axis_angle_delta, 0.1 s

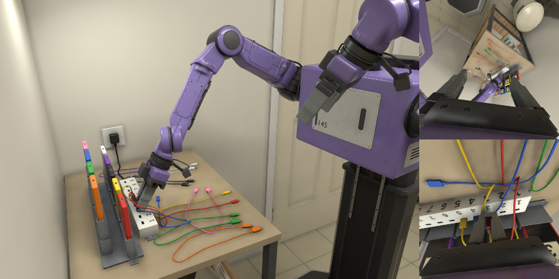R 642 -256 840, 51 -4 -86, 8 100 0, 15. L 348 98 1159, 17 -48 -86, 94 34 0, 94. Base. Camera 835 520 1343, -45 -81 -37, -87 50 -3

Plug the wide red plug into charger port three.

right position: 0.0 0.2 0.1; rotation: -0.10 -0.98 0.16 3.0; gripper: 0.0
left position: 0.0 0.0 0.0; rotation: 0.12 0.88 0.46 0.1
base: 0.0 0.0 0.0
